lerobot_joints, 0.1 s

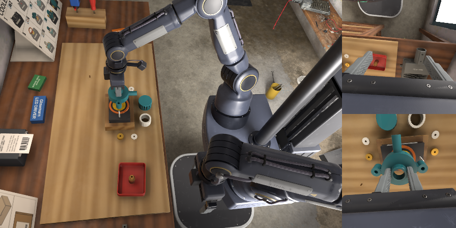R joints -13 33 -13 87 -15 62 9, 513 -215 173, 0 -1 -100, -1 100 -1, 33. L joints -27 -9 -8 115 -21 81 23, 296 217 299, 0 0 -100, 0 100 0, 110. Torso joints 514. Base. Camera 490 411 1013, -17 -51 -84, -99 12 12
{"right_j1.pos": -13.1, "right_j2.pos": 33.3, "right_j3.pos": -12.8, "right_j4.pos": 87.2, "right_j5.pos": -15.5, "right_j6.pos": 61.9, "right_j7.pos": 9.4, "right_grip.pos": 30, "left_j1.pos": -26.9, "left_j2.pos": -9.2, "left_j3.pos": -8.2, "left_j4.pos": 115.1, "left_j5.pos": -20.5, "left_j6.pos": 81.4, "left_j7.pos": 23.4, "left_grip.pos": 100, "t1.pos": 513.7, "forward.pos": 0.0, "left.pos": 0.0, "turn_left.pos": 0.0}

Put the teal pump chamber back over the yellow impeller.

{"right_j1.pos": -13.6, "right_j2.pos": 34.4, "right_j3.pos": -12.6, "right_j4.pos": 87.9, "right_j5.pos": -15.3, "right_j6.pos": 60.1, "right_j7.pos": 10.6, "right_grip.pos": 0, "left_j1.pos": -26.9, "left_j2.pos": -9.3, "left_j3.pos": -8.2, "left_j4.pos": 115.2, "left_j5.pos": -20.5, "left_j6.pos": 81.4, "left_j7.pos": 23.3, "left_grip.pos": 100, "t1.pos": 513.8, "forward.pos": 0.0, "left.pos": 0.0, "turn_left.pos": 0.0}
